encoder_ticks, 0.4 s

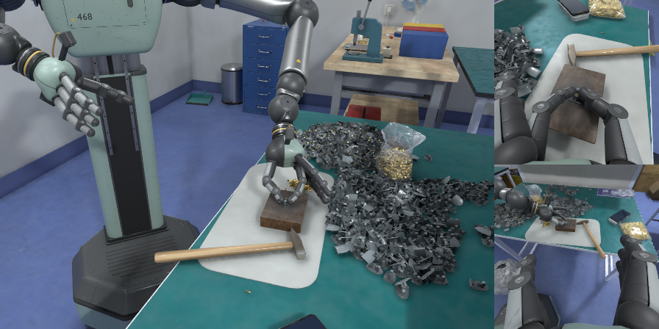R joints 24 37 -14 134 -71 -23 164, 495 -49 252, 49 72 -49, 85 -53 7, 126, tips 0 -75 145, 23 74 147, 0 74 147, -23 74 147. L joints 59 67 -96 102 -1 -16 166, 632 280 46, 74 -34 -58, -43 -90 -3, 2, tips 0 12 145, 23 -91 138, 0 -8 147, -23 -91 138. Torso joints 695. Camera 1235 -85 501, -81 36 -47, 40 92 1
2316,2473,1883,3577,1241,1786,3915,126,0,-75,145,23,74,147,0,74,147,-23,74,147,2721,2805,961,3214,2033,1865,3939,2,0,12,145,23,-91,138,0,-8,147,-23,-91,138,695

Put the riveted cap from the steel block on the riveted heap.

2316,2473,1883,3578,1241,1785,3915,126,0,-75,145,23,74,147,0,74,147,-23,74,147,2744,2881,989,3289,1985,1853,3965,0,0,8,143,23,-91,137,0,0,144,-23,-91,137,695
